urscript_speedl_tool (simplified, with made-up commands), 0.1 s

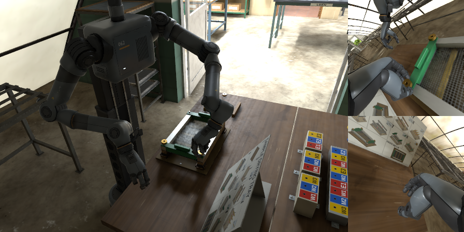R -186 793 703, 0 100 -1, 54 -1 -84, 40, tips 17 19 123, 26 75 125, 6 75 125, -13 40 67. L 72 790 852, 0 100 0, 85 0 52, 19, tips 16 -28 124, 25 -64 125, 6 -63 125, -14 -43 56. Base. Camera 893, -4 57 82, 100 6 0

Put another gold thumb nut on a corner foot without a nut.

right: speedl(in_tool([0.000, 0.000, 0.000, 0.00, 0.00, 0.00]), a=5)
right: rq_move(149)
right: set_thumb([0.000, 0.000, 0.000])
right: set_index([0.000, 0.000, 0.000])
right: set_middle([0.000, 0.000, 0.000])
right: set_ring([0.000, 0.000, 0.000])
left: speedl(in_tool([0.000, 0.000, 0.000, 0.00, 0.00, 0.00]), a=5)
left: rq_move(201)
left: set_thumb([0.000, 0.000, 0.000])
left: set_index([0.000, 0.000, 0.000])
left: set_middle([0.000, 0.000, 0.000])
left: set_ring([0.000, 0.000, 0.000])
set_base([0.000, 0.000, 0.00])
